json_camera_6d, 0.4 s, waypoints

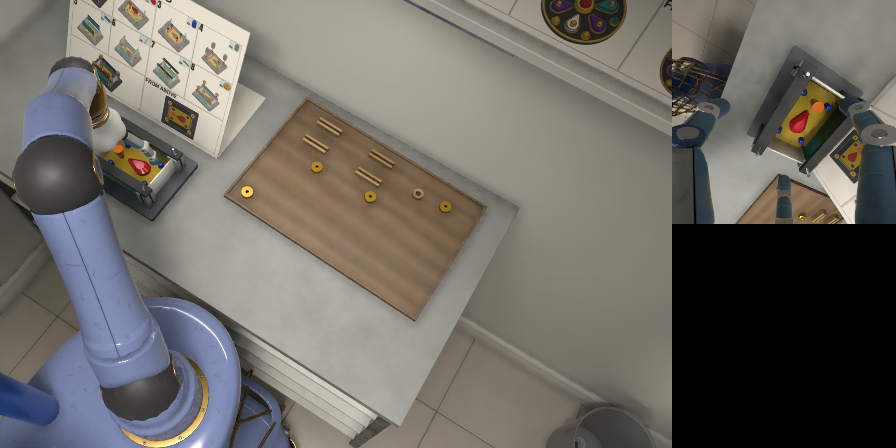R -434 -130 1235, -8 39 92, 52 -77 37, 134, tips 0 -74 147, 66 38 147, -65 38 147. Base. Camera 2079, 7 -40 -91
{"arm": {"position": [-0.434, -0.130, 1.235], "rotation": [-0.851, -0.505, 0.143, 0.520, -0.770, 0.370], "gripper": 0.134, "thumb": [0.000, -0.074, 0.147], "index": [0.066, 0.038, 0.147], "middle": [-0.065, 0.038, 0.147]}, "base": [0.000, 0.000, 0.000]}

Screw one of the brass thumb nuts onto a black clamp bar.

{"arm": {"position": [-0.397, -0.134, 1.224], "rotation": [-0.913, -0.398, 0.095, 0.402, -0.827, 0.393], "gripper": 0.105, "thumb": [0.000, -0.064, 0.147], "index": [0.049, 0.029, 0.147], "middle": [-0.050, 0.028, 0.147]}, "base": [0.000, 0.000, 0.000]}
